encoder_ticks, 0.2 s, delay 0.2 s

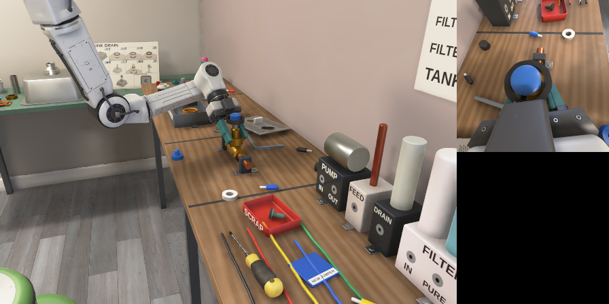R joints -45 14 25 83 -51 -100 91, 782 -5 78, 15 -69 -71, -98 -22 1, 45. Torso joints 563. Camera 408 -967 497, 31 86 -41, 94 -35 -1
1535,2207,2331,2997,1465,911,3080,45,563

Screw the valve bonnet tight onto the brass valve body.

1544,2236,2339,2960,1453,887,3125,36,563
